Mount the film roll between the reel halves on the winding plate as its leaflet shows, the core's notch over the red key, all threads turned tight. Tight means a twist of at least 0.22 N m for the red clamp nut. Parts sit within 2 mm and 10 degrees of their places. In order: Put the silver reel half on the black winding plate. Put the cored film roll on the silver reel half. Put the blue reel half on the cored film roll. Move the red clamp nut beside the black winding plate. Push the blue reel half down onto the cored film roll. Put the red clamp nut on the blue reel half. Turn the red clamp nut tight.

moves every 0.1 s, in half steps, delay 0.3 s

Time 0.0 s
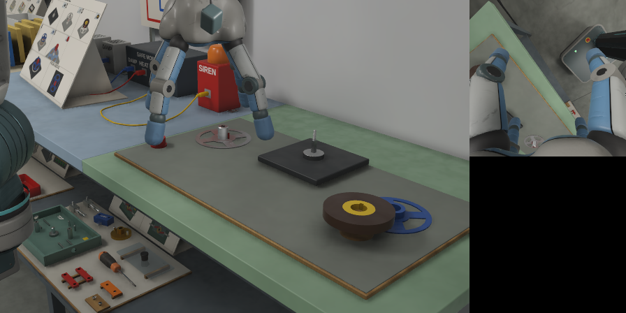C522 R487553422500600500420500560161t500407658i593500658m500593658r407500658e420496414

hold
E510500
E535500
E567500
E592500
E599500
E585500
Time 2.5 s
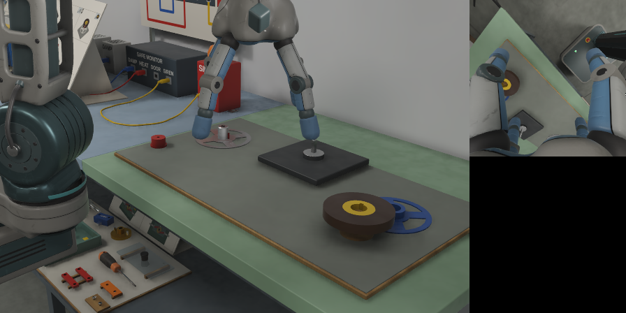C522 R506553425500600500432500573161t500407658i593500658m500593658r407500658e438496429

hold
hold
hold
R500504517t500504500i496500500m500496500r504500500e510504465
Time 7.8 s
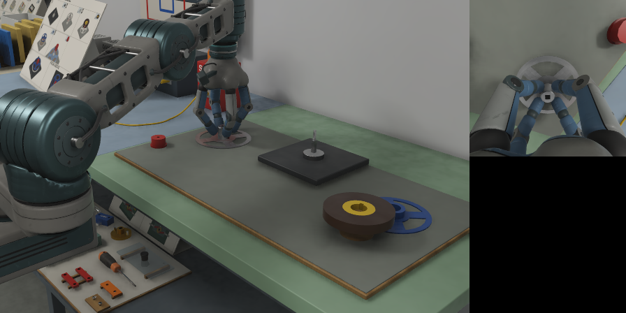C522 R490601546500600500465500594023t500480658i521500658m500522657r478500657e465545483

Rt500513494i483500491m500484491r516500491
Rt500512495
hold
R500490500
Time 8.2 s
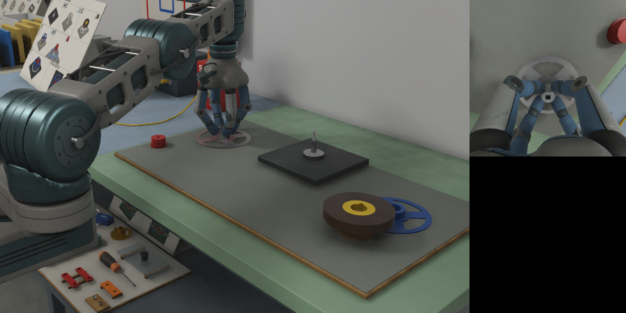C522 R490601546500600500465500594019t500482657i519500657m500520657r481500657e465545483

R501474498
R509452491
R522432483500504500500
R543426467500512500500t500511495i482500490m500482491r517500491
R567434447500518500500t500513494i479500489m500480490r519500490
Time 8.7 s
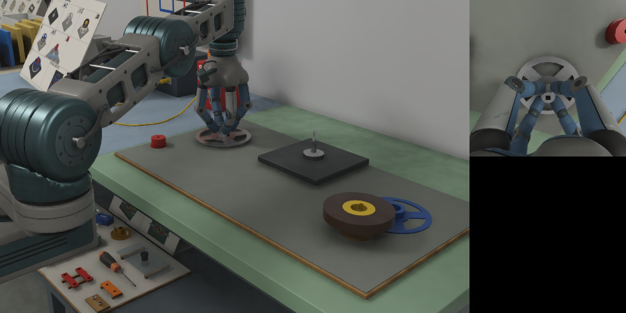C522 R490599546500600500465500593019t500482657i519500657m500520657r481500657e465542482

R584450430500522500500t500514493i478500487m500478488r521500488
R593464424500526500500
R596478424498526499500
R597488422498526499500
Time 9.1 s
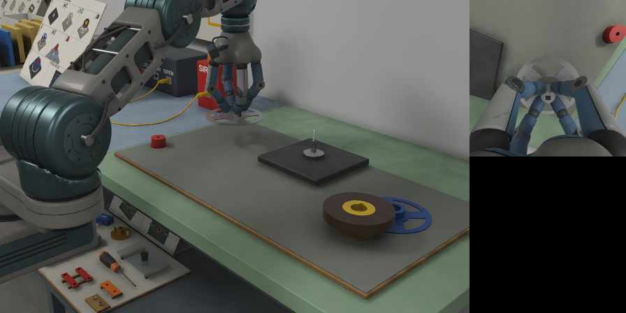C522 R501583538500600500473500596019t500482657i519500657m500520657r481500657e470526475

R593496424500526500500
R586498431500524500500
R572498443498522499500
R555498458498516499500
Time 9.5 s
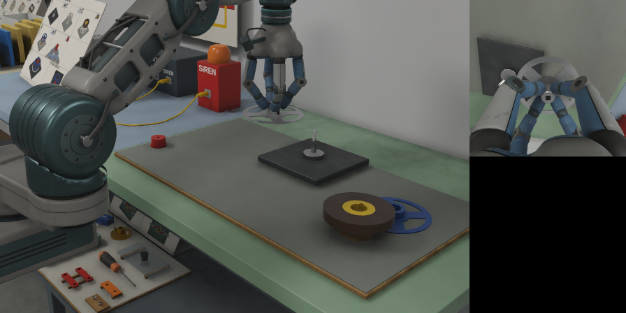C522 R522580521500600500492500600019t500482657i519500657m500520657r481500657e478523468

R533498474500510497500
R514500490
hold
hold
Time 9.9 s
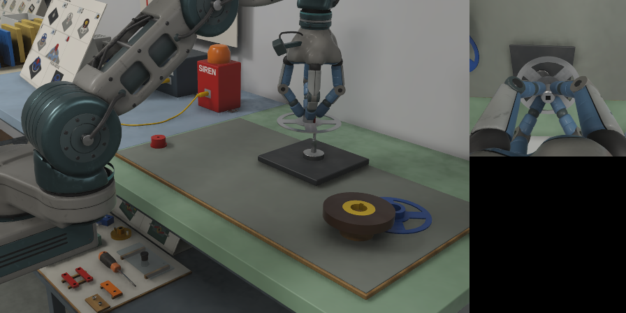C522 R536579510499600500506500600019t500482657i519500657m500520657r481500657e483523465

R500498500i478501488r520501489
hold
R498502499500502500500
R498508499
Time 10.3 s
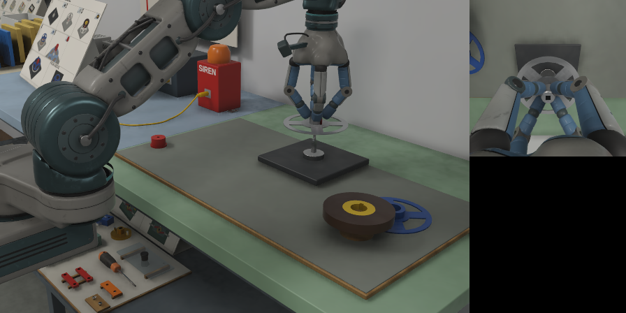C522 R537580510500600500507500600019t500482657i519500657m500520657r481500657e484524465

R500512497i478501488r520501489
R500514500t500514493i478501488r520501489
R500516500i478501488r520501489
R499518502i478501488r520501489
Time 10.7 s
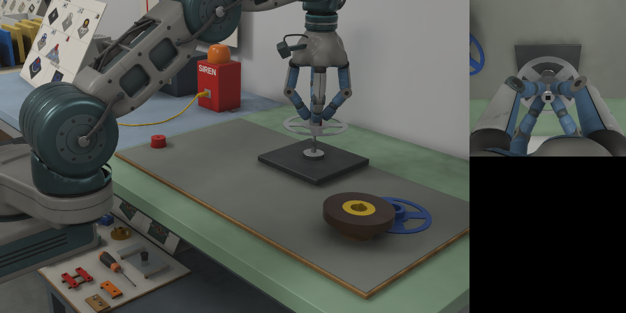C522 R536581510500600500508500600019t500482657i519500657m500520657r481500657e484525464

R500524500i478502488r520502489
R500528500i478502488r520502489
R500530500i478502488r520502489
R500532500i478502488r520502489
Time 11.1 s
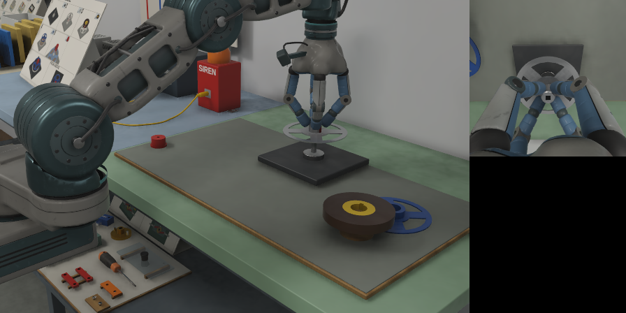C522 R536585510500600500508500600019t500482657i519500657m500520657r481500657e484530464

R500530500i478502488r520502489
R500526500i478502488m499478488r520502489
R500520500i478502488m499478488r520502489
R500514500i478502488m499478488r520502489
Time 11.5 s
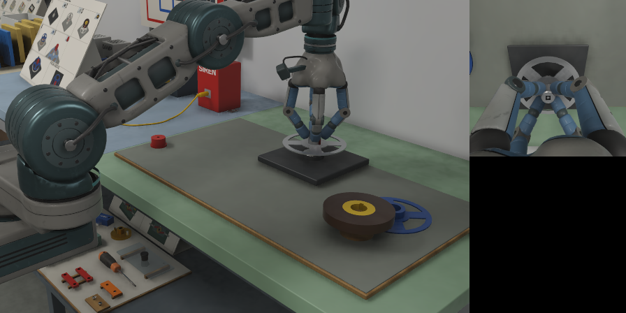C522 R537592510500600500508500600019t500482657i519500657m500520657r481500657e485536464

R500508500i478502488m499478488r520502489
Ri478502488m499478488r520502489
Ri478502488m499478488r520502489
Ri478502488m499478488r520502489
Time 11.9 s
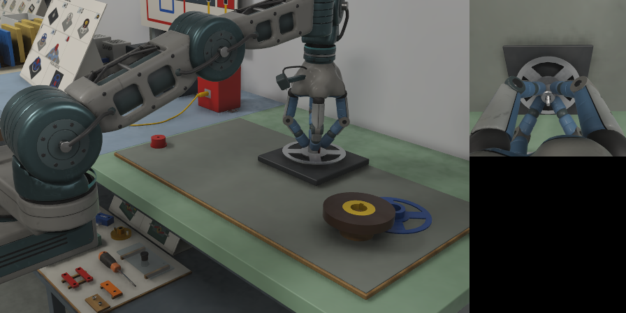C522 R537595510501600500508500600019t500482657i519500657m500520657r481500657e485539463

Ri478502488m499478488r520502489
Rt500507497i489501495m500489495r510501495
R500500500t500499500i501500500m500499500r499500500
R500490500t500498500i502500500m500502500r498500500
R498474499t500496500i504500500m500504500r496500500
R502454484t500490500i510500500m500511500r490500500
R505442455t500477500i523500500m500523500r478500500
R509450418t500473501i531500500m500532500r469500500
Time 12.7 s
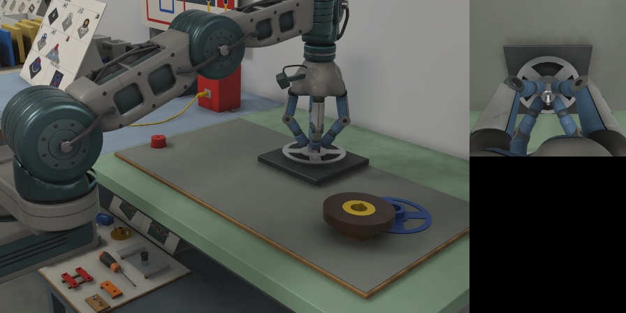C522 R537592510500600500508500600024t500479657i521500657m500522657r478500657e485537463

R512472386t500469501i537500500m500537500r463500500
R515494368t500470500i531500500m500530500r469500500
R516504364i520500499
R516506364
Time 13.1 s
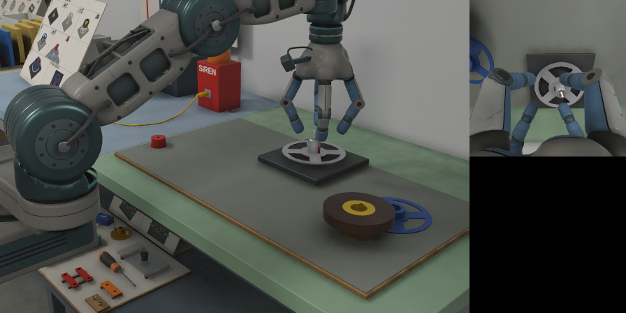C522 R538583498501600500508500600073t500455658i545500658m500547658r455500658e483529458

R516508364
R515512368
R512518376e492514435
R510524397e491520447
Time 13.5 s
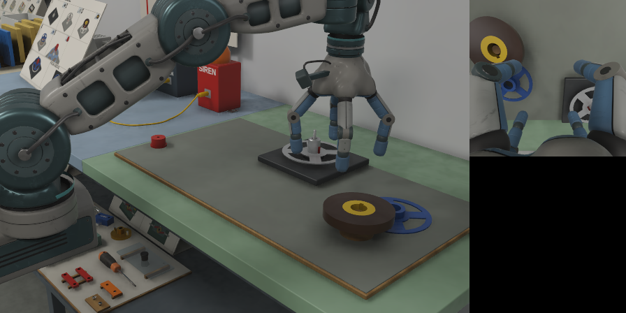C522 R542584465501600500508500600122t500430657i570500657m500571658r430500658e481528437

R507528424
R506522457
R502512484
hold
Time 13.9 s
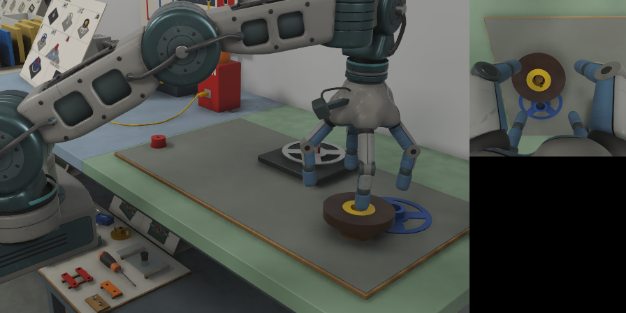C522 R544589443500600500508500600122t500430657i571500657m500571658r430500658e479532426

hold
hold
hold
hold
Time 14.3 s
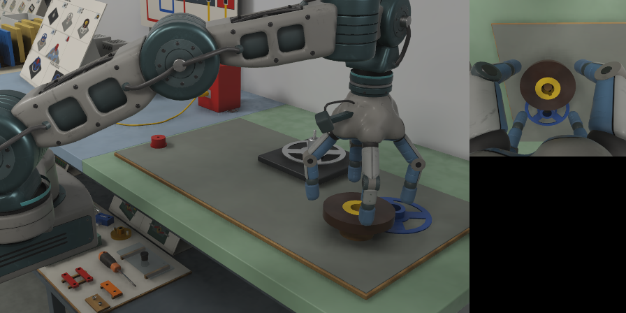C522 R545590441500600500508500600122t500430657i571500657m500571658r430500658e479534424

R502500501
hold
hold
R500498500
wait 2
R499510502
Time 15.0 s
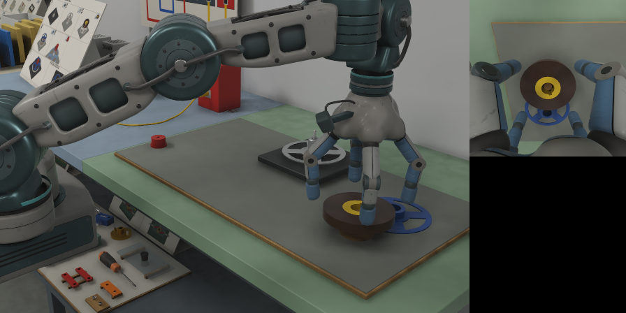C522 R545590441500600500508500600122t500430657i571500657m500571658r430500658e480534425

R499520502
R500524500
R500524500502500501500
R498520499
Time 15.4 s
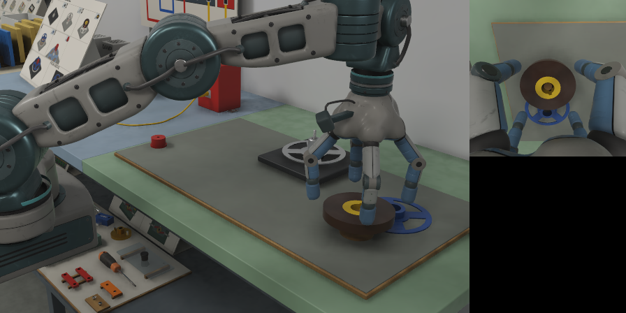C522 R545591442500600500508500600122t500430657i571500657m500571658r430500658e480536424

R500514500
hold
hold
hold
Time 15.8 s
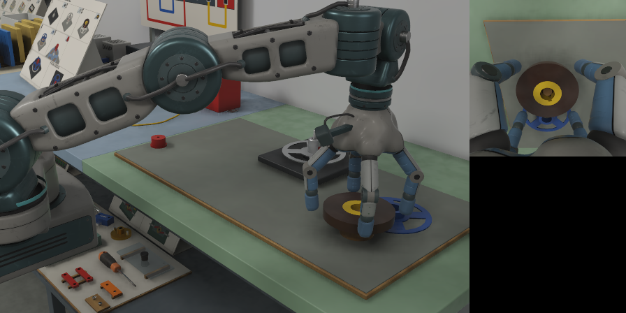C522 R545596441500600500508500600122t500430657i571500657m500571658r430500658e480540424

hold
Rt500505500i494500500m500496500r504500500
hold
Rt500505500i494500500r504500500
Rt500505500i494500500m500496500r504500500
Rt500505500i494500500m500496500r504500500
